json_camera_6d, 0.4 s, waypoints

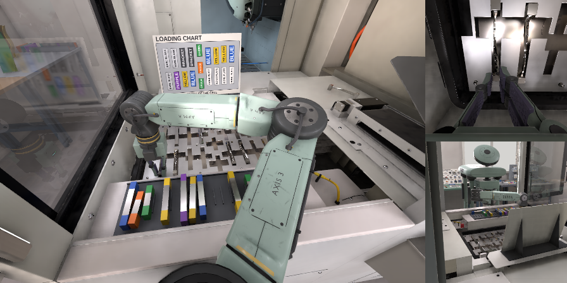R -183 101 588, 0 75 66, 99 -9 10, 14. Base. Head -8 41. Camera 542, 0 -75 -66
{"arm": {"position": [-0.183, 0.101, 0.588], "rotation": [-0.136, -0.653, 0.745, 0.991, -0.090, 0.103], "gripper": 0.014}, "base": [0.000, 0.000, 0.000], "head": [-0.137, 0.718]}

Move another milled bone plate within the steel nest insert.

{"arm": {"position": [-0.183, 0.093, 0.581], "rotation": [-0.137, -0.653, 0.745, 0.991, -0.090, 0.103], "gripper": 0.000}, "base": [0.000, 0.000, 0.000], "head": [-0.136, 0.718]}
